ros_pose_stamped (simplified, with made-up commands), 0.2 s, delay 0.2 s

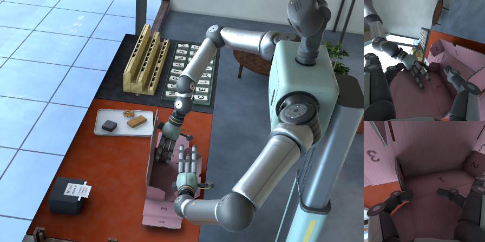R 516 -85 83, 32 34 -88, -16 94 30, 45, tips 0 -31 127, 23 101 130, 0 32 131, -23 101 130. L 386 70 162, 2 -98 -18, -14 18 -97, 86, tips 0 52 145, 23 -97 134, 0 -51 146, -23 -103 129. Base. Camera 367 1333 1344, 4 -80 -60, -99 -11 8
right_pose: {position: {x: 0.5164, y: -0.0847, z: 0.0833}, orientation: {x: -0.053, y: 0.969, z: 0.166, w: 0.174}}
right_gripper: {position: 0.0446}
right_thumb: {thumb_x: 0.0000, thumb_y: -0.0305, thumb_z: 0.1272}
right_index: {index_x: 0.0230, index_y: 0.1012, index_z: 0.1305}
right_middle: {middle_x: 0.0000, middle_y: 0.0318, middle_z: 0.1307}
right_ring: {ring_x: -0.0230, ring_y: 0.1012, ring_z: 0.1305}
left_pose: {position: {x: 0.3859, y: 0.0698, z: 0.1623}, orientation: {x: 0.059, y: -0.767, z: 0.639, w: 0.035}}
left_gripper: {position: 0.0858}
left_thumb: {thumb_x: 0.0000, thumb_y: 0.0523, thumb_z: 0.1449}
left_index: {index_x: 0.0230, index_y: -0.0965, index_z: 0.1344}
left_middle: {middle_x: 0.0000, middle_y: -0.0511, middle_z: 0.1465}
left_ring: {ring_x: -0.0230, ring_y: -0.1026, ring_z: 0.1290}
base: {forward: 0.0000, left: 0.0000, turn_left: 0.000}

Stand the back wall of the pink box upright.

right_pose: {position: {x: 0.5134, y: -0.0843, z: 0.0711}, orientation: {x: -0.051, y: 0.968, z: 0.179, w: 0.166}}
right_gripper: {position: 0.0499}
right_thumb: {thumb_x: 0.0000, thumb_y: -0.0355, thumb_z: 0.1308}
right_index: {index_x: 0.0230, index_y: 0.1020, index_z: 0.1298}
right_middle: {middle_x: 0.0000, middle_y: 0.0318, middle_z: 0.1302}
right_ring: {ring_x: -0.0230, ring_y: 0.1020, ring_z: 0.1298}
left_pose: {position: {x: 0.3899, y: 0.0731, z: 0.1494}, orientation: {x: 0.062, y: -0.766, z: 0.639, w: 0.039}}
left_gripper: {position: 0.0853}
left_thumb: {thumb_x: 0.0000, thumb_y: 0.0520, thumb_z: 0.1449}
left_index: {index_x: 0.0230, index_y: -0.1006, index_z: 0.1308}
left_middle: {middle_x: 0.0000, middle_y: -0.0508, middle_z: 0.1465}
left_ring: {ring_x: -0.0230, ring_y: -0.1030, ring_z: 0.1287}
